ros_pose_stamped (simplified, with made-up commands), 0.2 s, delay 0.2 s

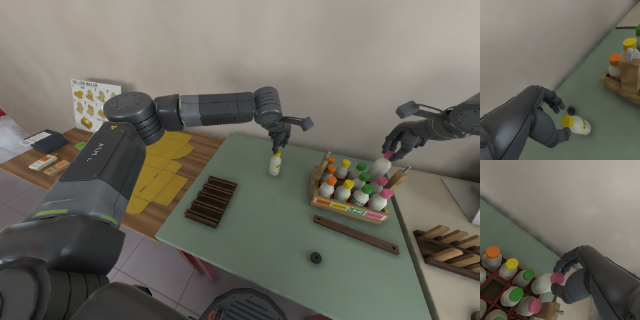R 593 -261 186, 0 0 -100, 100 2 0, 18, tips 15 30 124, 24 62 125, 6 62 125, -10 42 56, -22 42 51. L 575 64 138, 0 0 -100, -97 24 0, 36, tips 15 -21 124, 24 -72 126, 7 -72 125, -10 -40 66, -22 -39 59. Base. Camera 103 29 513, 67 27 -69, 35 -94 -2
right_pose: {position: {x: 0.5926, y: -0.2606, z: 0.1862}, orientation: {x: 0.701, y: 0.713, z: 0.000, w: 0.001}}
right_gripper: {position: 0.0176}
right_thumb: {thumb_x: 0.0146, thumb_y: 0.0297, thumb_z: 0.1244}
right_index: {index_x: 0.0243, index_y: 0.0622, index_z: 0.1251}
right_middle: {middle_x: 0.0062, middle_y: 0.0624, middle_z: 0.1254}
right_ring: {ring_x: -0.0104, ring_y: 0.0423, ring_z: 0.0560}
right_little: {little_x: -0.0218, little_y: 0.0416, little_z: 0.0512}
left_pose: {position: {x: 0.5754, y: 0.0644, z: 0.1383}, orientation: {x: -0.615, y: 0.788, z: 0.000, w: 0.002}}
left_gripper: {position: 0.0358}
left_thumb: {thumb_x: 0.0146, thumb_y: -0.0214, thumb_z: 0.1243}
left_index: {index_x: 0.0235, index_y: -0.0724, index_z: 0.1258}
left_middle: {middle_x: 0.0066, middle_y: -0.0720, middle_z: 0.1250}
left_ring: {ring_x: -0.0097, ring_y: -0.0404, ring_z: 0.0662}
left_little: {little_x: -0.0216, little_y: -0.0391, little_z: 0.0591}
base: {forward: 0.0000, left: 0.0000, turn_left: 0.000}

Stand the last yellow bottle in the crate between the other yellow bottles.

right_pose: {position: {x: 0.5922, y: -0.2605, z: 0.1713}, orientation: {x: 0.701, y: 0.713, z: -0.002, w: 0.004}}
right_gripper: {position: 0.0026}
right_thumb: {thumb_x: 0.0151, thumb_y: 0.0419, thumb_z: 0.1213}
right_index: {index_x: 0.0234, index_y: 0.0570, index_z: 0.1236}
right_middle: {middle_x: 0.0060, middle_y: 0.0556, middle_z: 0.1226}
right_ring: {ring_x: -0.0106, ring_y: 0.0426, ring_z: 0.0556}
right_little: {little_x: -0.0214, little_y: 0.0415, little_z: 0.0512}
left_pose: {position: {x: 0.5760, y: 0.0658, z: 0.1205}, orientation: {x: -0.615, y: 0.788, z: -0.001, w: 0.001}}
left_gripper: {position: 0.0267}
left_thumb: {thumb_x: 0.0146, thumb_y: -0.0264, thumb_z: 0.1243}
left_index: {index_x: 0.0235, index_y: -0.0664, index_z: 0.1248}
left_middle: {middle_x: 0.0066, middle_y: -0.0670, middle_z: 0.1250}
left_ring: {ring_x: -0.0098, ring_y: -0.0404, ring_z: 0.0654}
left_little: {little_x: -0.0213, little_y: -0.0391, little_z: 0.0589}
